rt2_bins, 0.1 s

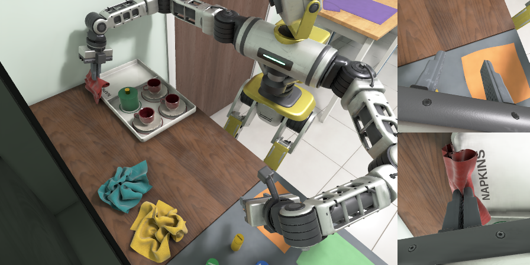R 392 -585 80, 28 -4 -96, -95 15 -28, 3. L 473 184 147, -40 -47 -79, -76 65 0, 52. Base. Camera 813 236 750, -53 -38 -76, -63 78 5

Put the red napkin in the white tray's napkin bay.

0 122 128 125 128 129 128 255 128 128 128 128 128 128 135 128 128 128
